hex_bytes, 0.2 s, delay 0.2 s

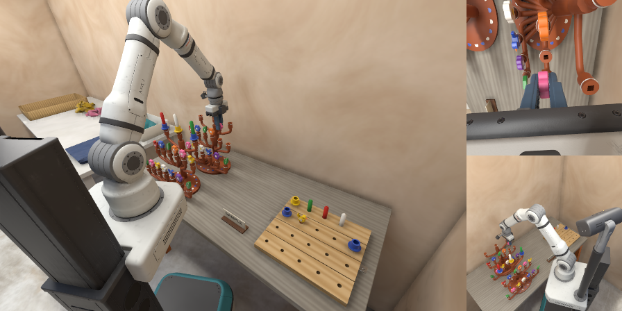R -101 422 960, 1 100 0, 62 -1 78, 12. Base. Camera 667, -4 53 85, 100 8 0

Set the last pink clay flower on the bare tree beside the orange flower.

80C80680B800800800FF1800800800
